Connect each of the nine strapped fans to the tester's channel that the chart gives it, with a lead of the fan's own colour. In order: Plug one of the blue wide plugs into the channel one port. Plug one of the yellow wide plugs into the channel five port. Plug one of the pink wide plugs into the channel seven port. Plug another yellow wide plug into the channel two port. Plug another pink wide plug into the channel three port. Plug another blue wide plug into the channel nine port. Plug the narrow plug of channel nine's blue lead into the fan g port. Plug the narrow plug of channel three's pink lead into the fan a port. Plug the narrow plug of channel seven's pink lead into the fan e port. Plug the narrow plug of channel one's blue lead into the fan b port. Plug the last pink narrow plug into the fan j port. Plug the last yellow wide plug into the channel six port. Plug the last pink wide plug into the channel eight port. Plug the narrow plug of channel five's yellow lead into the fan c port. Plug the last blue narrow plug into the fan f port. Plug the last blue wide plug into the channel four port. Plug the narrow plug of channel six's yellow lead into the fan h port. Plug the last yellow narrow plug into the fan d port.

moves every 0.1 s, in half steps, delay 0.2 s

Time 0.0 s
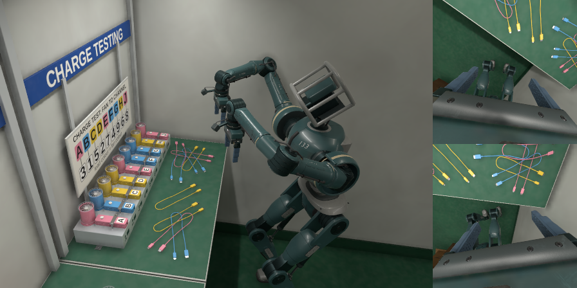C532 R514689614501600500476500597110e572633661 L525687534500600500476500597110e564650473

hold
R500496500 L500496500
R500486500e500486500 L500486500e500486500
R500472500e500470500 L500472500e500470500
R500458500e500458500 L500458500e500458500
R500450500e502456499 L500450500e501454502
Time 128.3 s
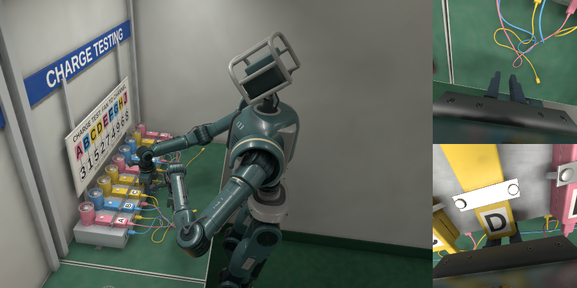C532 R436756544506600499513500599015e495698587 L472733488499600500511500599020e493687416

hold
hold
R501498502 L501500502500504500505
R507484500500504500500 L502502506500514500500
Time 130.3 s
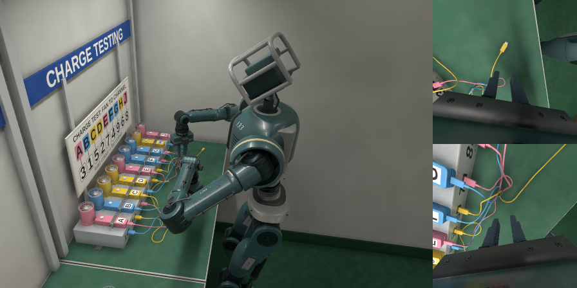C532 R471738604500600497589501545024e536690643 L485745516501600499568499427025e477688442

R553500612502546499500 L514534529500524500500
R555500611502546499500 L507516512500512500500
R553502612503546500500 L501506504
R551514609503548500500
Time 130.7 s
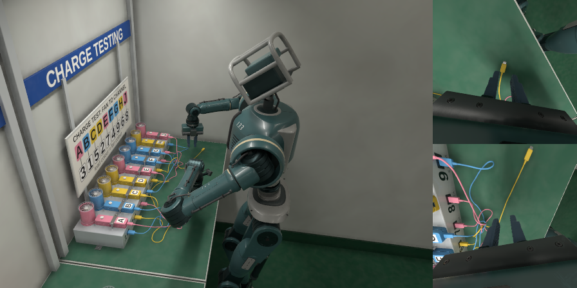C532 R483738628500600498599501512024e554674653 L489754523500600499552499415025e477692450

R547530602503550500500
R540554585500548500500
R530568565500544500500
R518562541500532500500
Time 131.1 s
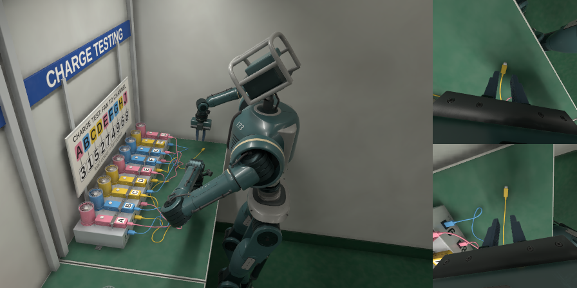C532 R492744649499600499597501477024e561658656 L489754523500600500552500414025e477692450

R511544522502520499500
R504522509502510499500
hold
hold
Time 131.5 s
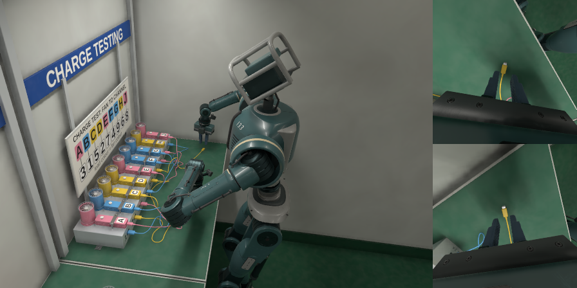C532 R495754655500600500592500460024e561663655 L489754523500600500552500414025e477692450

R500502500 L500502500
R499514498 L500514500
R499528496 L498528501502498499500
R499538496 L497540502
R499540498 L496542501
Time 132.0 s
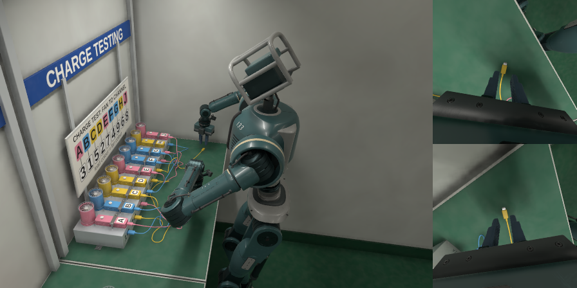C532 R495756655500600500592500460024e561666655 L489755523500600500552500414025e478693450

R500536500 L498536501
R500528500502500499476 L500528500501500502475
L500516500
R500504500 L500504500500500500500
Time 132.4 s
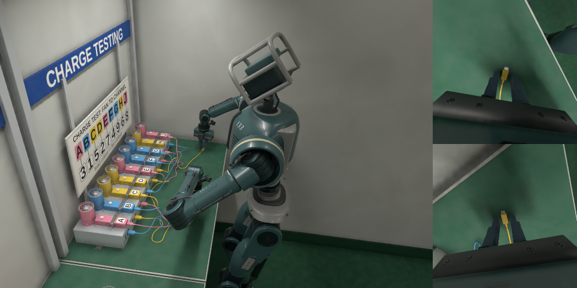C532 R495764655500600500592500460023e561673653 L488764524501600500553500415025e479696450

L498502501
R498500501 L497500502500498500500
R496484498500492500500 L494484505500490500500e493490500
R488462494500478500500 L489464506500478500500
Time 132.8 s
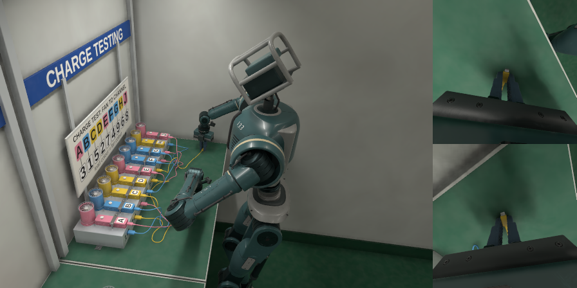C532 R495765655500600500592500460011e560673653 L488764523500600500553500415011e480696450

R470438483500452500500 L477436509500458500500
R451428471500428500500 L463422514500438500500
R434438457499410498500 L447420522499418498500
R420456449499402498500 L437428526499406498500
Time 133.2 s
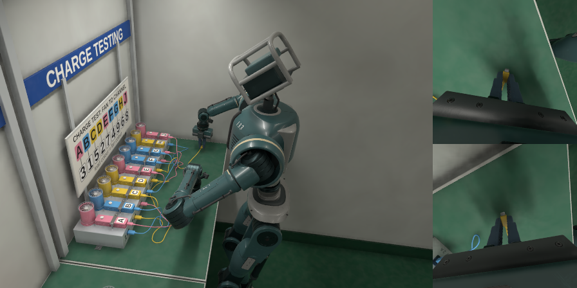C532 R491756652500600501599500484011e559670654 L485755525500600501570500429011e477693451

R412466445499396498500 L433440530499400498500
R411466446500396500500 L434454529500402500500
R411466446500396500500 L434468531500400500500
R414468447500398500500 L434484529500400500500
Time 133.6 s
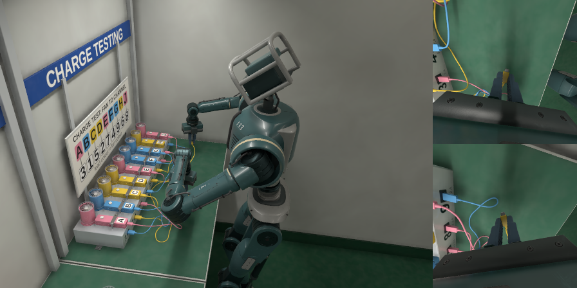C532 R474746642500600500584500554011e545681650 L471741531501600500599499490011e476692457

R416476453500404500500 L434494529499400498500
R422488458500416500500 L434500529500402500500e498498544
R441510474500446500500 L433500530498402501500
R464526492500476500500 L433500530498402501500
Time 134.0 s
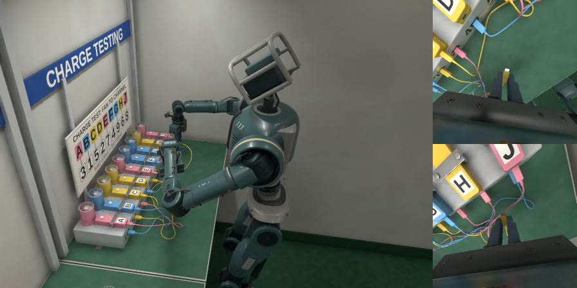C532 R455740631500600500528500596011e528686642 L458737537501600500581499559011e476693466

R484522499 L439508528500410500500
L442518523500426500500
R500500500 L455528516501454502500
L469530508500480503500
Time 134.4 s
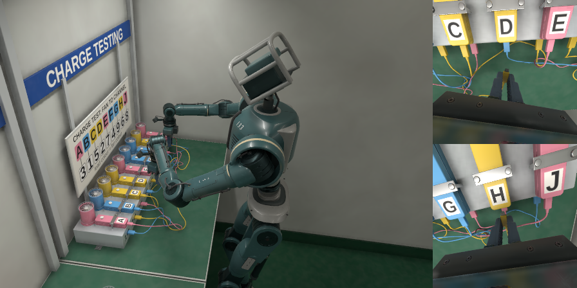C532 R449743629500600500511500599011e523687639 L444739543501600500526499597011e476692477

R501500502500500500500 L485520503
L496508501
hold
hold
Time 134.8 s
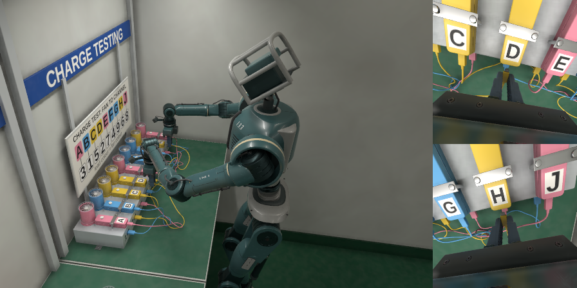C532 R449743629500600500511500599011e523687639 L438743544500600500511500599011e476692480

R494502502500498503500 L496500501
R490502503 L488500501501498502500
R487502502 L487498502
R486500501501500502500 L487498502
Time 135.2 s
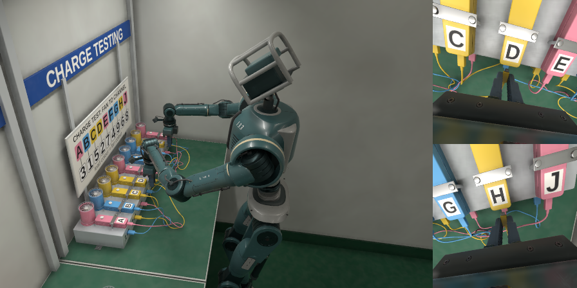C532 R448744629499600500510500599011e523687639 L438744544500600500511500599011e476691480

R484500502 L482500503
R480498503 L481500504
R472498503 L475500503
R468498504 L471500504
